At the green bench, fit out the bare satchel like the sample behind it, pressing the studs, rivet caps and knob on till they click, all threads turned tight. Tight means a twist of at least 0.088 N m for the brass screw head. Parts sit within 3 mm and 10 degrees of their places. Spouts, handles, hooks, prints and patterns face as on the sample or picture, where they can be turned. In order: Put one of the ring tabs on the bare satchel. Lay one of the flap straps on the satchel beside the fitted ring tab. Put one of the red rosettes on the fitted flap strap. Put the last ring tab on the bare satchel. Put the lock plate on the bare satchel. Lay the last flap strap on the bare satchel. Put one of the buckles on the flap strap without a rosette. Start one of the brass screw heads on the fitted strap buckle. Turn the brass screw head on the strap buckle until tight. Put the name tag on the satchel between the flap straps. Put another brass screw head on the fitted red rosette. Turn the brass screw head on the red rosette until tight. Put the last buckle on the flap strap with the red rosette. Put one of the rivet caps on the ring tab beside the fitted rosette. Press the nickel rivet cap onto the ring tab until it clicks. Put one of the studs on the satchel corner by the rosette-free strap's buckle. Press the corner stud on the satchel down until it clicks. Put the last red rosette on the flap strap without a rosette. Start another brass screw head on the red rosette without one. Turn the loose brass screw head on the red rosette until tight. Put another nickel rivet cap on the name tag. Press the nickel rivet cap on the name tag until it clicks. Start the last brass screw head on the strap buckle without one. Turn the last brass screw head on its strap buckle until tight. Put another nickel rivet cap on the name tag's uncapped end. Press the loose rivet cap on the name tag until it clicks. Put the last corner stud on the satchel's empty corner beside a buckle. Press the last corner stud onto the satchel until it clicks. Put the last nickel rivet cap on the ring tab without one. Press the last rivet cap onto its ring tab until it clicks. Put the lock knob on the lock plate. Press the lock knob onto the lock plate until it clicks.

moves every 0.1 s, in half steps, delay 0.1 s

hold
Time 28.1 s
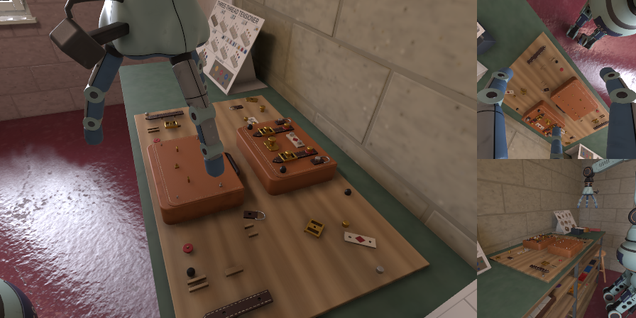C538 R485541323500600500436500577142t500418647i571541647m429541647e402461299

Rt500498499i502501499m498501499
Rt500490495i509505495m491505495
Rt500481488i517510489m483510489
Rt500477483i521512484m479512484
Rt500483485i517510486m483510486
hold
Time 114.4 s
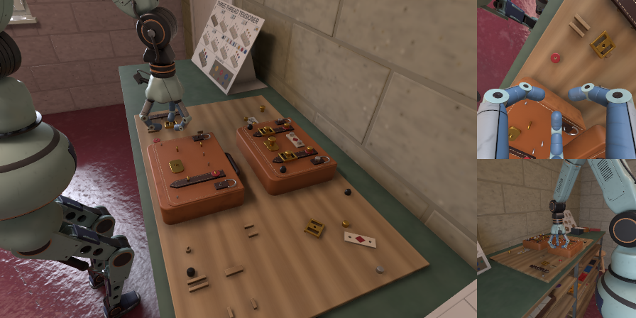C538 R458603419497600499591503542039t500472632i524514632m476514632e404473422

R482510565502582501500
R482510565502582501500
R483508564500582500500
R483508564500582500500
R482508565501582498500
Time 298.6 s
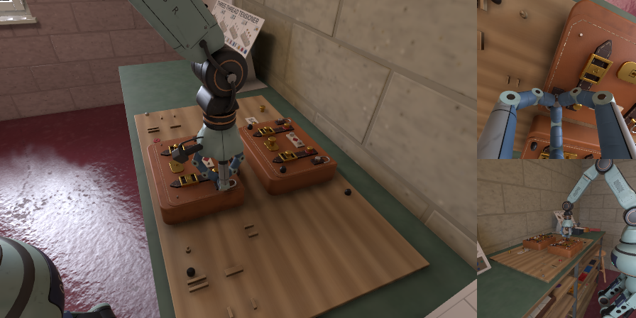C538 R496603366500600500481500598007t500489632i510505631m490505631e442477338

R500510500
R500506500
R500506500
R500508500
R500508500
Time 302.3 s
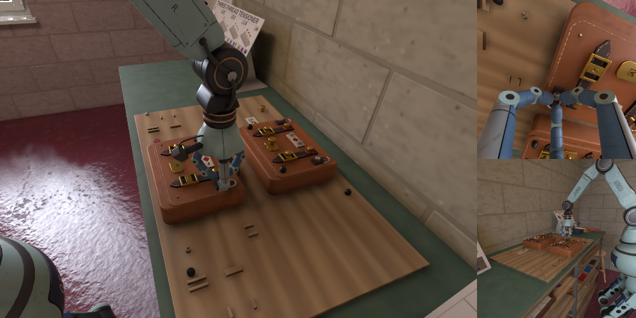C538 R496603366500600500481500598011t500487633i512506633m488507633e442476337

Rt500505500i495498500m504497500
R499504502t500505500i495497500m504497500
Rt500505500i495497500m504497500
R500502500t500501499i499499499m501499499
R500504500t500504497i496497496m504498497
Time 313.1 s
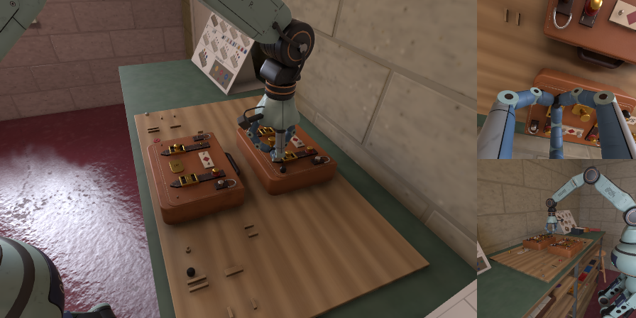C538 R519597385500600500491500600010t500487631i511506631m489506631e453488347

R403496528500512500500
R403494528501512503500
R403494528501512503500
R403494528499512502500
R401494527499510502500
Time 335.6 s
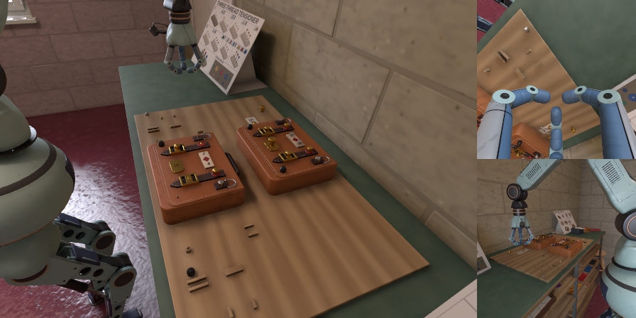C538 R466589473499600500566501575021t500481633i516509632m484509633e409478428

R584536466499458497500
R583534468499458497500
R585534469500458500500
R586536467500460500500
R584536466499460497500
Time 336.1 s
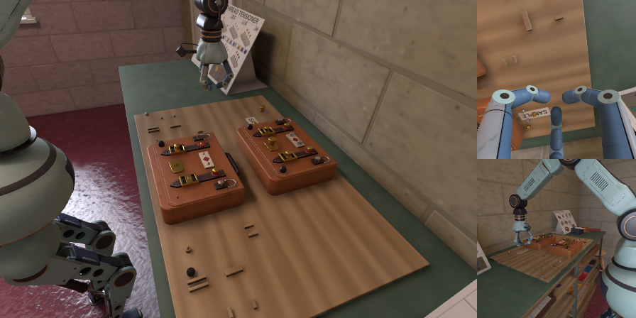C538 R487597465498600500537501593021t500481633i516509632m484509633e421487428

R584534466499458497500
R584534466499458497500
R583534468501460498500
R575532469501462498500
R564528474499466497500
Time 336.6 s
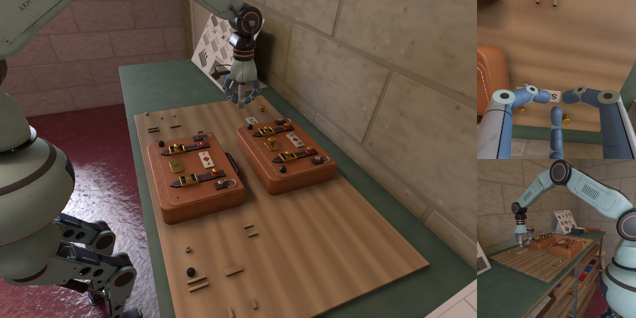C538 R512608456499600500496500600021t500481633i516509632m484509633e439506426

R549520483499474497500
R532512488501482498500
R516506494501490498500
hold
hold
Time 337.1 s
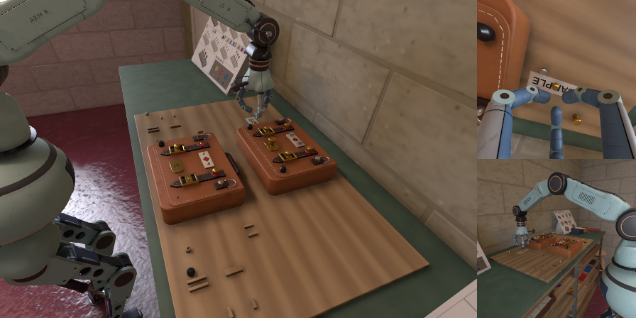C538 R519611453500600500481500598021t500481633i516509632m484509633e444513425

hold
R500512500
R500526500
R500534500
R500532500
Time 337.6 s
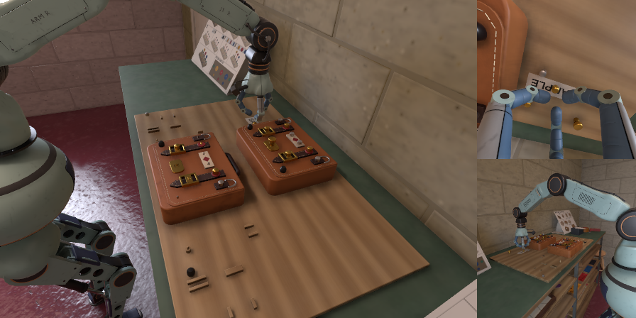C538 R519615453500600500481500598021t500481633i516509632m484509633e445514426

R498532499
R501528498
R500522500
R500516500
hold
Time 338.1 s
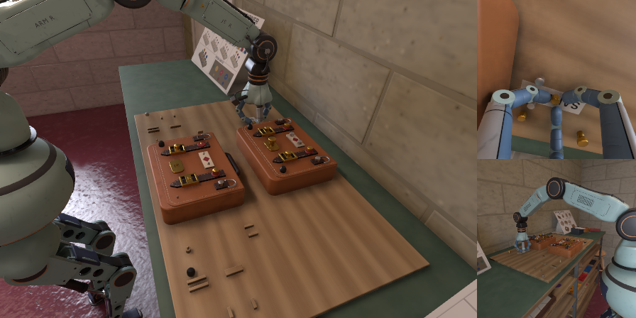C538 R519622452500600500481500598021t500481633i516509632m484509633e446518426

R500502500
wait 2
R500502500t500505500i496498500m504498500
hold
R500504500t500505500i496498500m504498500
Rt500504500i496498500m504498500
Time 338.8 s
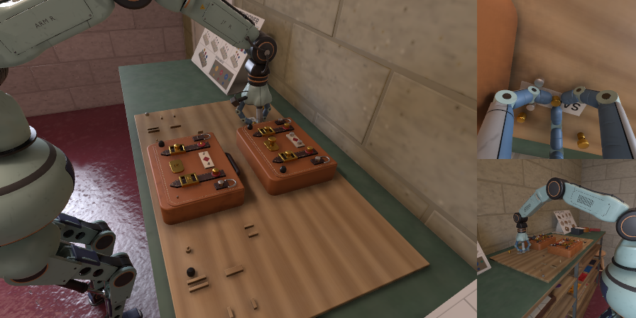C538 R519622452500600500481500598014t500485632i513508632m487508632e446518426

R500504500499500502500t500501500i496498500m504498500
R500506500i499499499m502499499
Rt500503497i495497496m505497496
Rt500506495i491495493m509495493
R500504500t500507495i490494493m510495493
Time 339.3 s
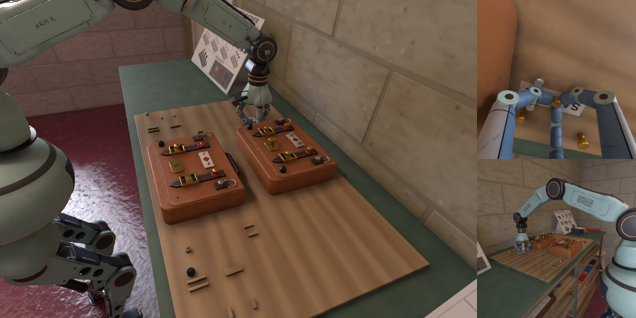C538 R519622452500600500481500598011t500486632i512507632m488506632e447519426

R500502500m509495494
Rt500506497
hold
hold
R500492500
R500482500
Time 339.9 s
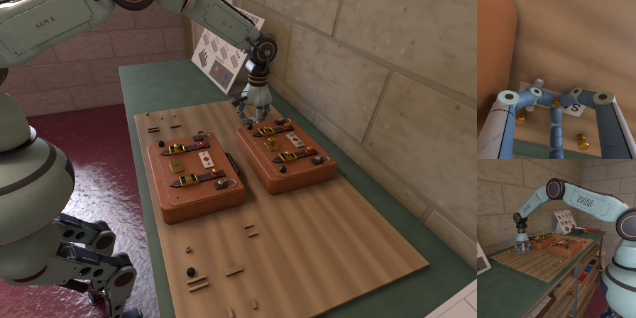C538 R519622452500600500481500598009t500487631i510506631m489506631e447519426

R499462497
R495446494500498500500
R484436481500492500500
R472434463500482500500
R457446446500472500500
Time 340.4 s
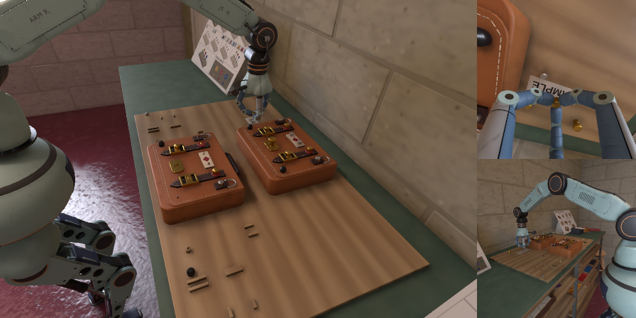C538 R517610450500600500477500597009t500487631i510506631m489506631e441506423

R446464434500462500500
R442474429499454502500
R444478427499450502500
R444480427499450502500
R442480429499450502500
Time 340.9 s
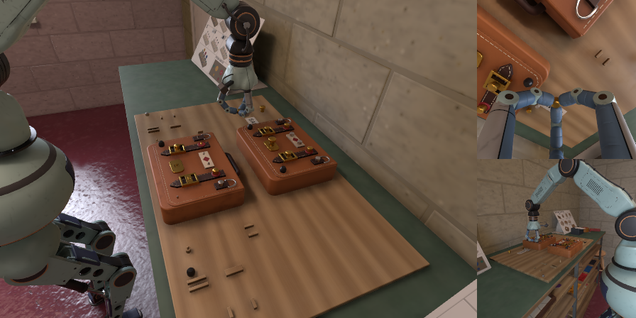C538 R503601431500600500441500581009t500487631i510506631m489506631e430489414

R442482429499448502500
R442482429498448499500
R442480429498452499500
R444484430499458502500
R453494438499468502500
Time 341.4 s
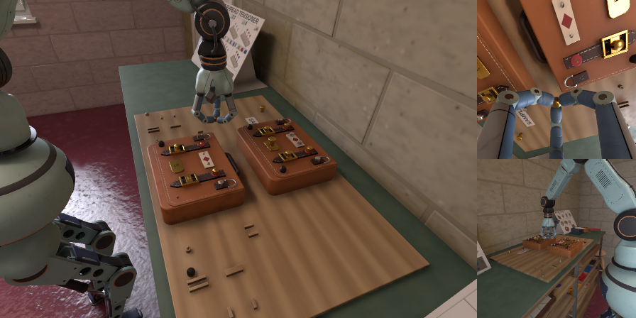C538 R488595412501600500411501546009t500487631i510506631m489506631e417477406

R461504451499476502500
R478514472
R492518490499496502500
R498514499
Ri492494494m508495495
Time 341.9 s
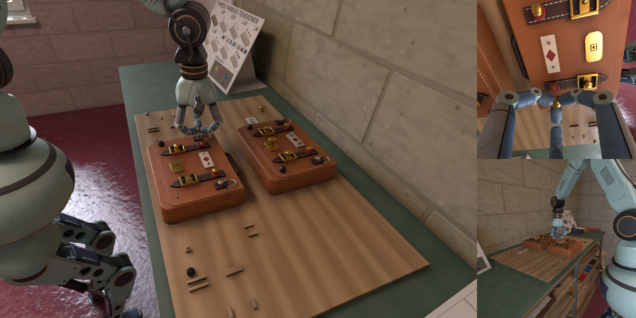C538 R481598403500600500406500533009t500487631i510506631m489506631e416476403

R500500500
hold
hold
R503508499
R503514499
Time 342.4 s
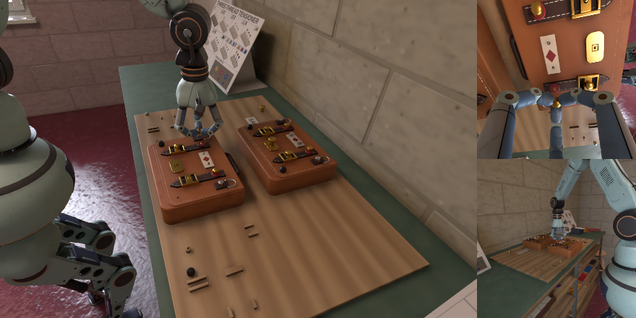C538 R481598403500600500406500533009t500487631i511506631m489506631e416476403

R503516499
R503516499
R503516499
R501516498
R501510498
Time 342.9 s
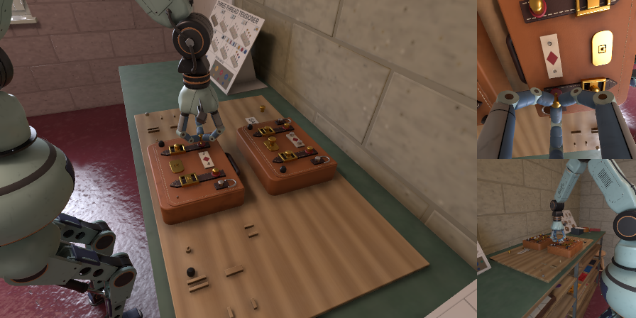C538 R482602402500600500406500533009t500487631i511506631m489506631e419478403

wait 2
R500500500
hold
R500502500
R499504502
R499506502
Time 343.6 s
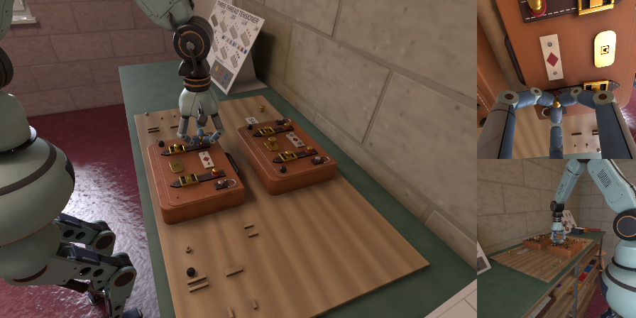C538 R482604402500600500406500533009t500487631i511506631m489506631e420478403

R500506500
R501506498
R500506500
R500506500
R500506500
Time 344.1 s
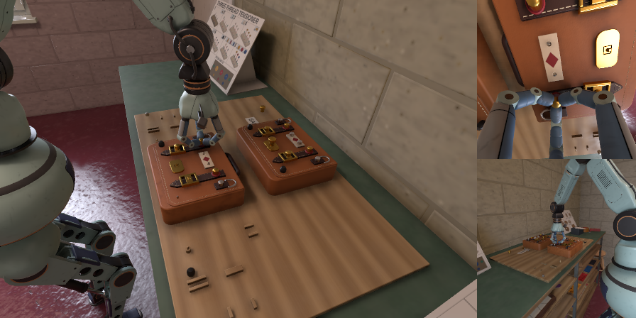C538 R482605402500600500406500533009t500487632i511506631m489506631e421479403

R500504500
Rt500507496i493493495
hold
hold
hold
R503504499
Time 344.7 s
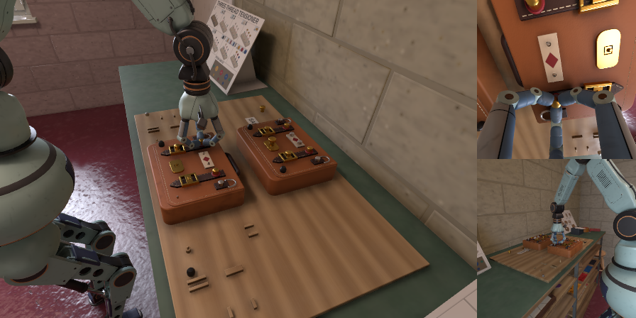C538 R482605402500600500406500533008t500487632i511505631m490506631e421479403

hold
hold
R502502501500546500500
R502502501500592500500
R500504500500610500500
R501504498500612500500t500507495i491495494m506494495
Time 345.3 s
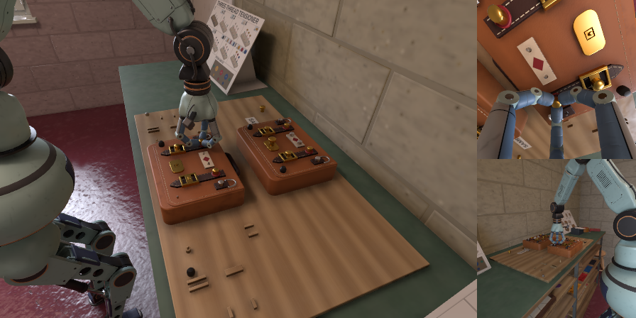C538 R482606402500600500435500576008t500487632i512505631m490506631e421479403

R501502498500612500500
R500502500500612500500
R500502500500614500500
R500502500500612500500
R498502499500612500500
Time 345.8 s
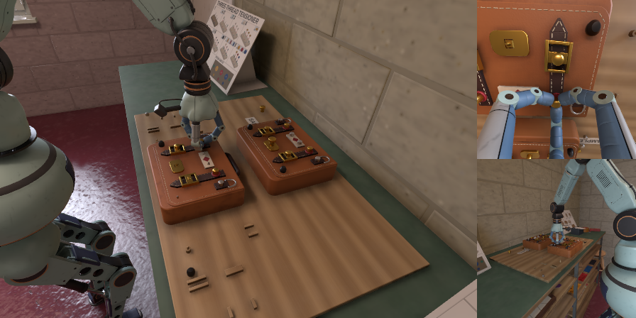C538 R482606402500600499533501594008t500487631i511505631m490506631e421479404

R498502499500610500500
R500502500500610500500
R500502500500610500500
R498502499500610500500
R499502502501612498500
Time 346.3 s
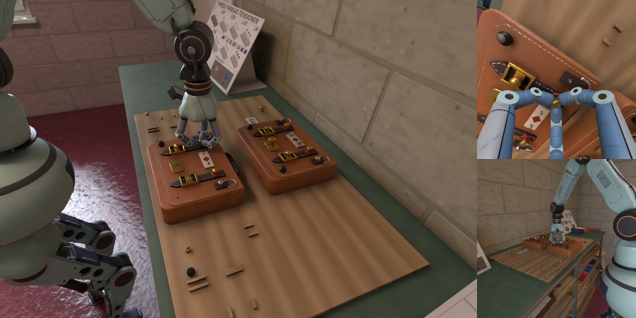C538 R482606402500600499598501520008t500487631i511505631m490506631e421479403

R499502502501610498500
R499502502500610500500
R499502502500612500500
R499502502500612500500
R499502502500610500500
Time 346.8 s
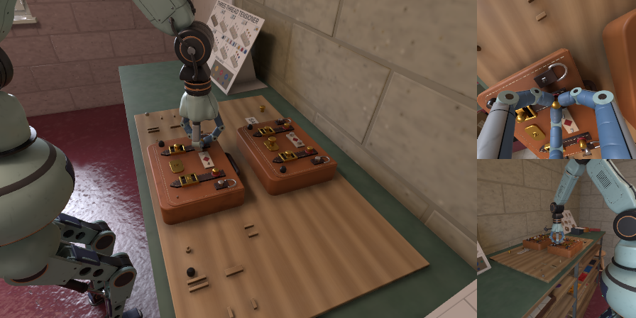C538 R482606402500600499568500426008t500488631i510506631m489506631e421479403

R499502502500612500500
R499502502501612498500
R499502502501610498500
R499502502500612500500
R501502503500612500500
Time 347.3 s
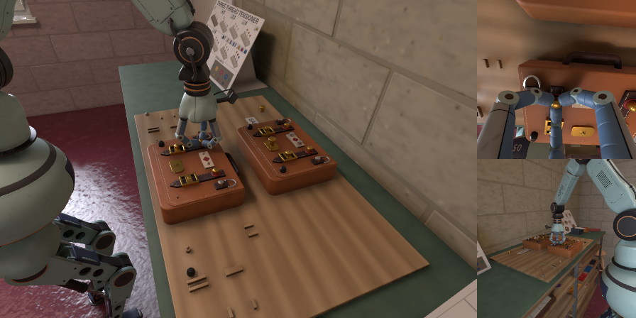C538 R482606402500600500471500404008t500487631i511506631m489506631e421479403

R501502503500612500500
R502500501500610500500
R502500501500610500500
R502502501498604499500
R502502501498564499500m506494496
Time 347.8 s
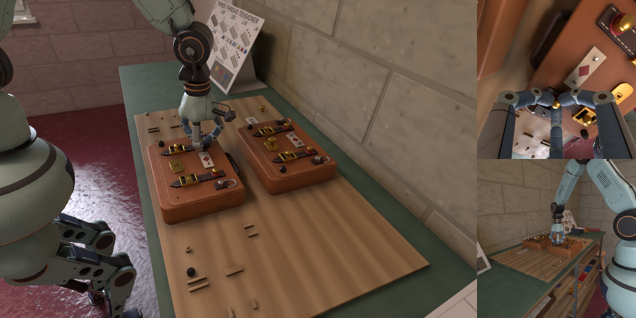C538 R482606402500600500403500474008t500487631i511506631m489506631e421479403

R502500501500524500500
hold
hold
R502502501500492500500t500505497i494496496m505495497
R502502501500482500500t500502499i498498499m502498499
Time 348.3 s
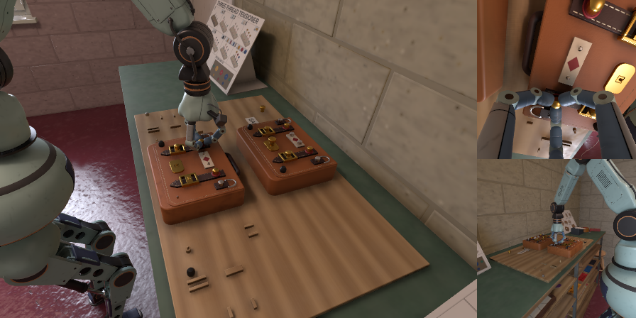C538 R482606402500600500401500484008t500487631i511506631m489505631e421479403

R502500501500468500500t500499500i501500500m499501500
R502502501500450500500t500497500i503501500m497502500
R502502501500424500500t500497500
R500500500500404500500
R500500500500394500500
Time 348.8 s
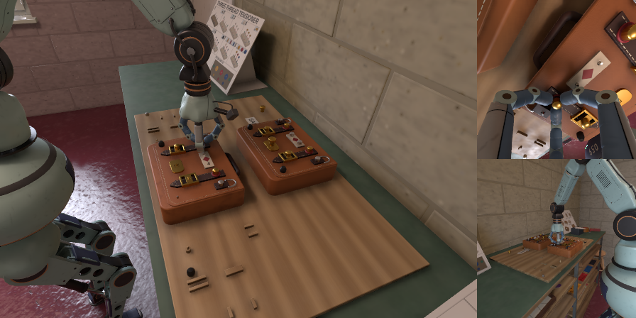C538 R482606402500600500426500433015t500484631i514507631m486507631e421479403

R500500500500392500500t500499500i501501500m499501500
R500500500500392500500t500499501i501501501m499501501
R500500500500390500500t500499501i501501501m499501501
R500500500500390500500t500499501i501501501m499501501
R500500500500392500500
